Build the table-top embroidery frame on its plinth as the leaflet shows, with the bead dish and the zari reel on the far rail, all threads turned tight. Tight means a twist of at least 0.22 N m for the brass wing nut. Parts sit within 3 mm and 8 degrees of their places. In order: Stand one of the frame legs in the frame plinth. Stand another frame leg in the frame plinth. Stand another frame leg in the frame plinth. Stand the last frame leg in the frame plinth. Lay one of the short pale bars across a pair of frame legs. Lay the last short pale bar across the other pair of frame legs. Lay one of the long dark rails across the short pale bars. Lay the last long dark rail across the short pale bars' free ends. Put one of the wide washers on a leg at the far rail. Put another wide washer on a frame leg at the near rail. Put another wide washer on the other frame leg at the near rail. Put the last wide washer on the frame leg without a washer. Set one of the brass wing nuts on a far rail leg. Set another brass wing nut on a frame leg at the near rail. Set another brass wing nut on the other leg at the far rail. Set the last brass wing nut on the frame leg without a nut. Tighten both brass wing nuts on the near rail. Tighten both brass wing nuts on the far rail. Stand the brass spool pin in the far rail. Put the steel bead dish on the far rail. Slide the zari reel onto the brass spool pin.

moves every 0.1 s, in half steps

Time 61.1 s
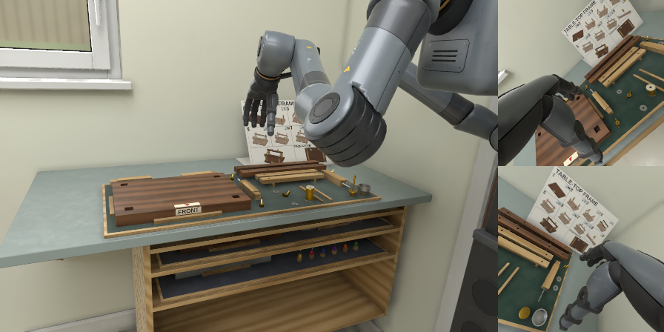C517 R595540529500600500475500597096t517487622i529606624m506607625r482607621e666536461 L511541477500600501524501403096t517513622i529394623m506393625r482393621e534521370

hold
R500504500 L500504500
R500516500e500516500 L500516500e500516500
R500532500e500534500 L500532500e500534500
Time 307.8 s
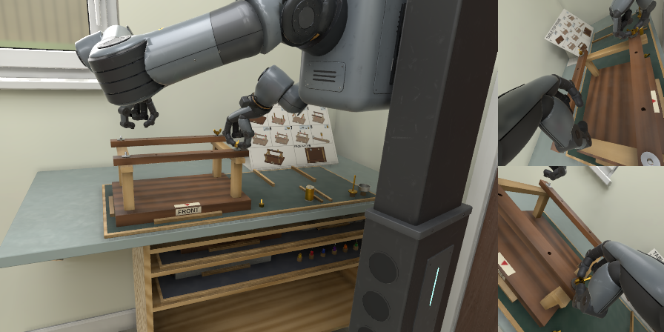C517 R494560488496600507436493576003t517531607i525556609m506545565r487542558e568505538 L426546485500600500446500416014t517475608i526433609m506456575r487460567e452506388

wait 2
Rt501503499i500497499
Rt500501500i500499500
Rt500499500i500501500
Rt500499500
Rt500498500i500502500
Rt500497500i500503500
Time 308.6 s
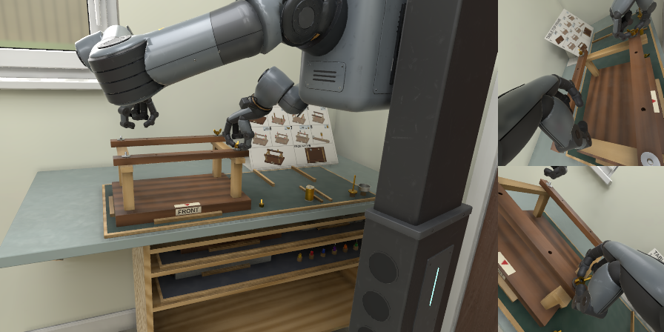C517 R494560488496600507436493576006t517529607i525558609m506545565r487542558e568505538 L426546485500600500446500416014t517475608i526433609m506456575r487460567e452506388

hold
Ri500503500m500500502r500499501
Rt500502500i500503500m500499505r500499505
Rm500500506r500498506
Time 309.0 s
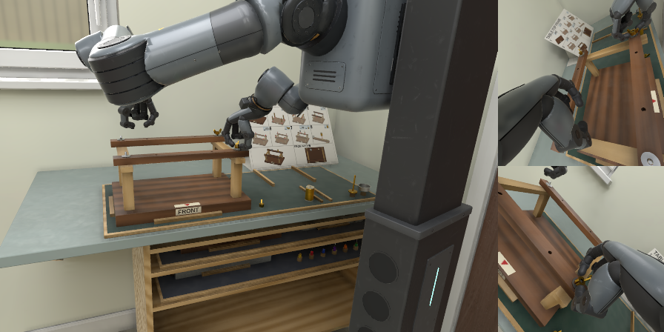C517 R494560488496600507436493576008t517528607i525562609m506544569r487541561e568505538 L426546485500600500446500416014t517475608i526433609m506456575r487460567e452506388

Rm500500505r500499506
Rm500500504
Rr500500502
R502496499
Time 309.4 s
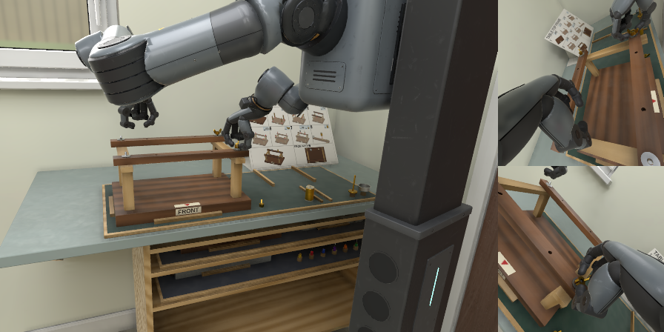C517 R494560488496600507436493576008t517529607i525563609m506544574r487540565e568505538 L426546485500600500446500416014t517475608i526433609m506456575r487460567e452506388

R502476499
R501458502e497480508
R500470500m500500501r500500501
R500488500t500501501
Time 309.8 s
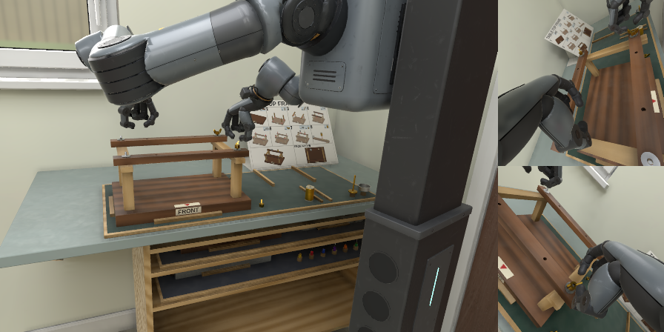C517 R495554488496600506436493576008t517529607i525563609m506544574r487540566e567503539 L426546485500600500446500416014t517475608i526433609m506456575r487460567e452506388

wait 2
R500500500
R500498500 L500498500
Re501508502 Le497506499
Re499518503 L500498500e496512500
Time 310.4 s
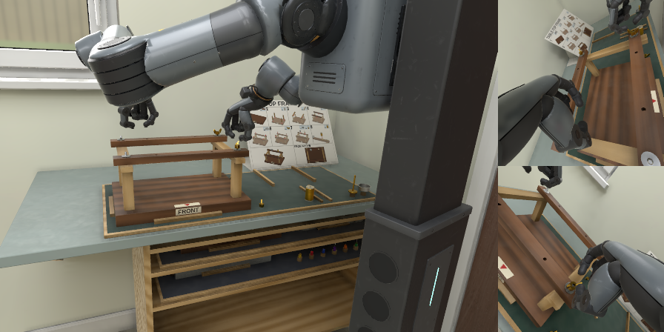C517 R495554488496600507436493576007t517530608i525563609m506544575r487540566e567503539 L426546485500600500446500416014t517475608i526433609m506456575r487460567e452506388

Re497522503 Le496520500
Re497522503 Le494522500
Re497526503 Le494524500
Re497526503 Le494524500
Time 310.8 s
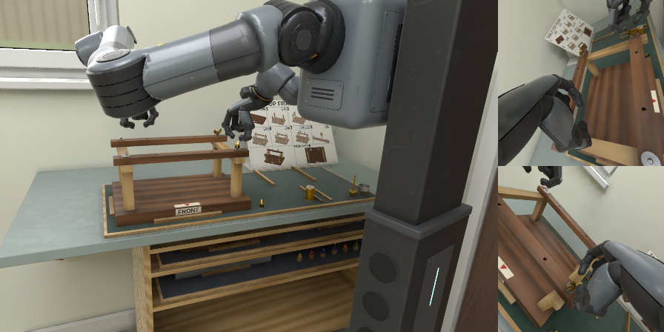C517 R494554488496600506436493576007t517530608i525563609m506544575r487540566e567509539 L426546485499600500446500416014t517475608i526433609m506456575r487460567e451511388

Re496522502 Le494522502
R500500500e498518501 L500500500e496518502
Re498514501 Le496512502
R500502500 L500502500
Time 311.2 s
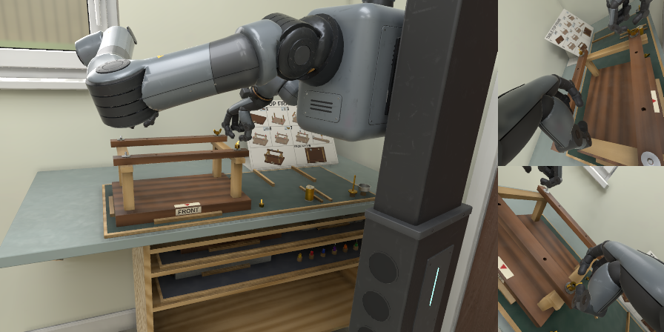C517 R494554488496600506436493576007t517530608i525563609m506544575r487540566e566513540 L426546485499600500446500416014t517475608i526433609m506456575r487460567e450515389

hold
L500500500
hold
hold
R514488518500496500500 L510478509502490499500
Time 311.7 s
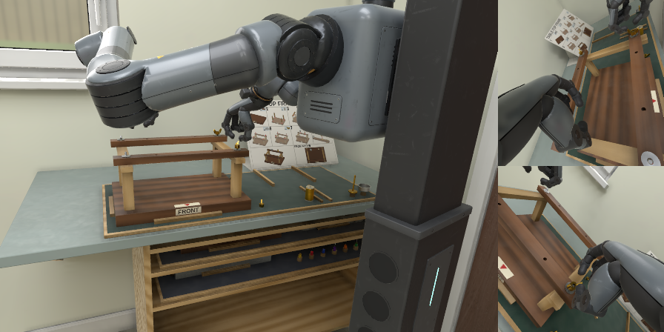C517 R495554488496600507436493576007t517530608i525563609m506544575r487540566e566513540 L426546485500600500447500415014t517475608i526433609m506456575r487460567e450515389

R530478540498492501500 L524456520503478503500
R548480567497488499500 L551450539505462507500
R560490581497486499500 L574458556506450508500
R551496570500488500500 L569474551507456506500
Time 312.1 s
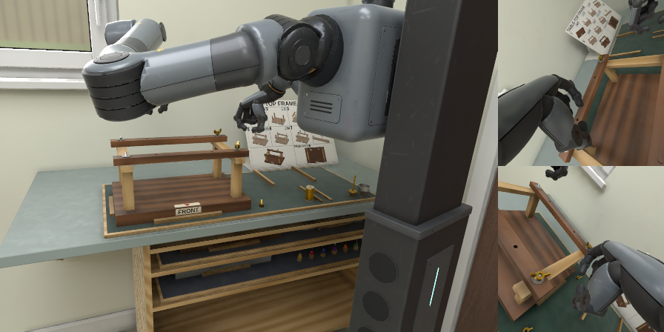C517 R505550503496600505429494570007t517530608i525563609m506544575r487540566e584509548 L437537494495600503474501404014t517475608i526433609m506456575r487460567e450512386

R536500550499492498500 L551488539506468504500
R525502537499494498500e567520504 L537500530503474503500
R521502534499494498500e574590480 L534500529503476503500
R527504538499494498500e574636449 L538498529504476505500
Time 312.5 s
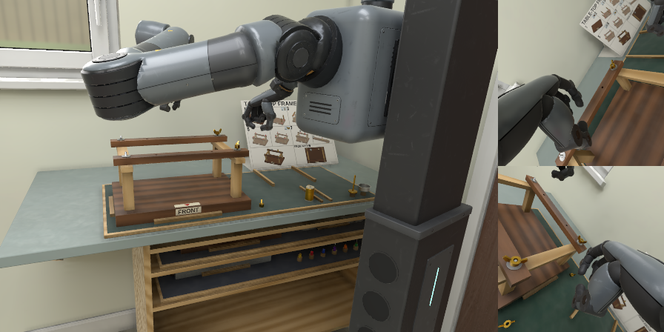C517 R510551511497600504425495566007t517530608i525563609m506544575r487540566e601516549 L445536500492600504493503400014t517475608i526433609m506456575r487460567e450512388

R535504548500494500500e578648422 L548500536502472506500
R543506556500494500500e575638401 L557504543502466506500
R545510559499494498500e568616393 L559508547503464507500
R547512569499492498500e559592393 L564514553503458507500
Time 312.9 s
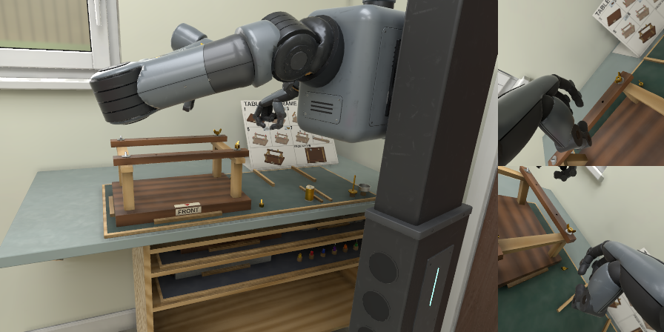C517 R519552523497600502422496562007t517530608i525563609m506544575r487540566e616544530 L457537510487599503518505402014t517475608i526433609m506456575r487460567e448515397

R558514586501488497500e564562404 L578522567502448510500
R570516599501486497500e575522436 L589530577501440513500
R574518603499486498500e582492468 L596538583501436513500
R574518603500486500500e575478481 L593550582499436513500
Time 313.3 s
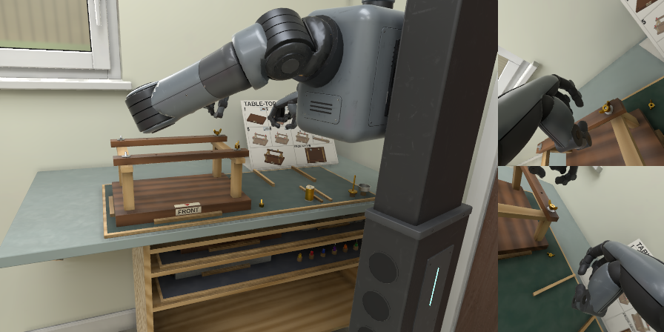C517 R531555541498600502416497555007t517530608i525563609m506544575r487540566e632551516 L473543523481598497554508416014t517475608i526433609m506456575r487460567e451526429

R571518600500486500500 L585560577497438512500
R569518597499486498500 L580570570496440510500e573476647
R564518590499486498500 L563576560496444510500e549416631
R561518587499486498500 L542582552496446510500e555412614
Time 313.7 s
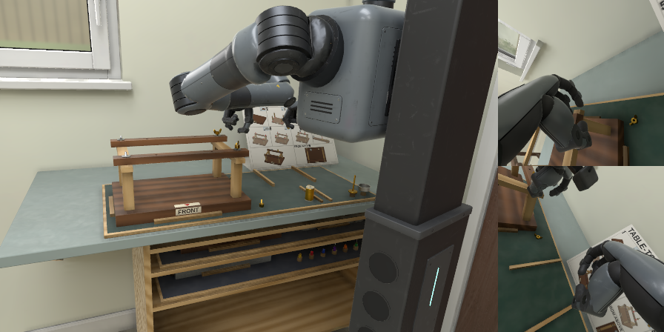C517 R548559564499600501410498544007t517530608i525563609m506544575r487540566e643545514 L491560540477596482587512451014t517475608i526433609m506456575r487460567e466521461

R565524592499486498500 L528598545494448507500e577448594
R565528592499486498500 L517610536495452504500e589478573
R558532582499486498500 L496614521497460503500e579498549
R544530564500488500500 L479610507499472503500e562522524
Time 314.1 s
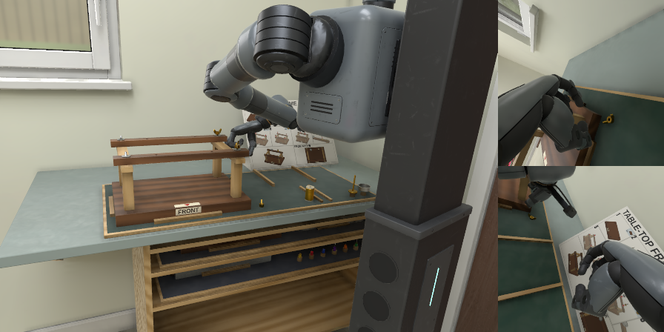C517 R560564581499600499406500535007t517530608i525563609m506544575r487540566e646541516 L494580546480594472597514479014t517475608i526433609m506456575r487460567e484514477

R523518534 L470594495500484500500
R506504508502498499500 L472570490499494498500
L483538492
L496512495502500499500
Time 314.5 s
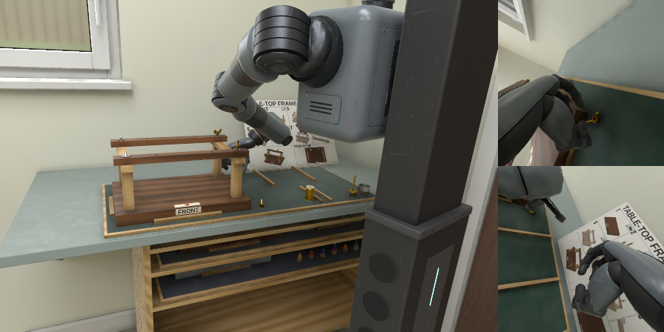C517 R563567585500600500405500532007t517530608i525563609m506544575r487540566e646540517 L489596545482594469598514487014t517475608i526433609m506456575r487460567e490520477

hold
hold
L500520500500510500500
L501538497500516500500
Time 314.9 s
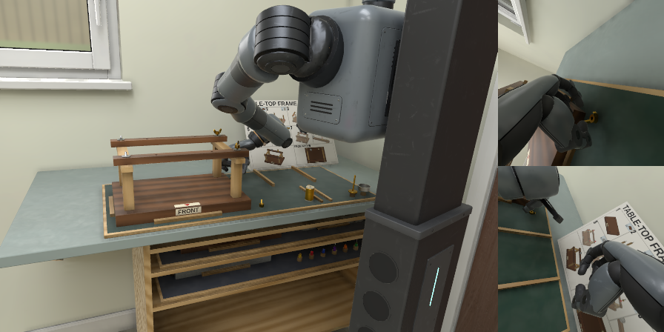C517 R563567585500600500405500533007t517530608i525563609m506544575r487540566e646540517 L489599545481594471597514483014t517475608i526433609m506456575r487460567e489521477

L501542497500512500500
L500532500
L502518499
hold
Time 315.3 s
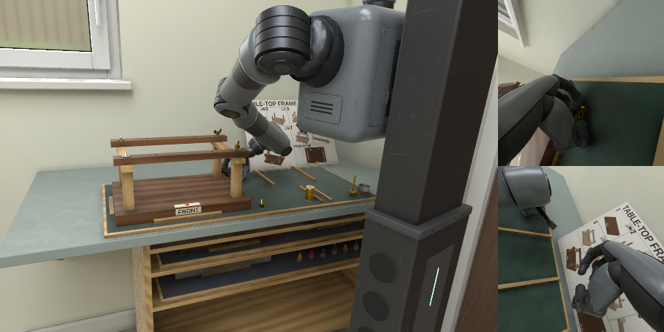C517 R563567585500600500405500533007t517530608i525563609m506544575r487540566e646540517 L489603545480594471597514479013t516474607i526433609m506456575r487460567e491524476

hold
Lt501501501
Lt501499501i500503500
Lt501496501i500505500
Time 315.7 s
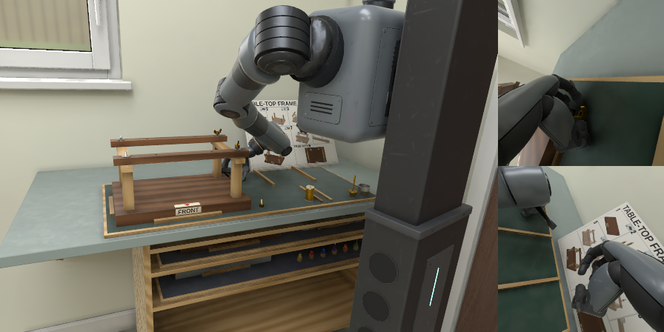C517 R563567585500600500405500533007t517530608i525563609m506544575r487540566e646540517 L489604545480594472597514479012t516473607i526434609m506456575r487460567e491524476

Li500505500
L497504499i500506500
Lt501497500i499505499
Li499506500
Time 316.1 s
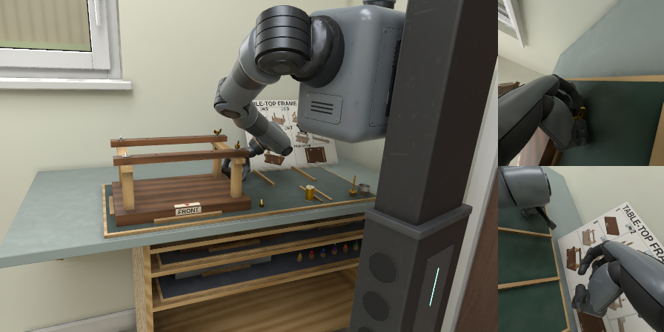C517 R563567585500600500405500533007t517530608i525563609m506544575r487540566e646540517 L490604545480594472597514479006t516471607i525441609m506456575r487460567e491524476

Lt501497500i499505500
Lt501496500i499505500
Lt501500500i500501499
Lt502498499i500503498m500500498r500500498
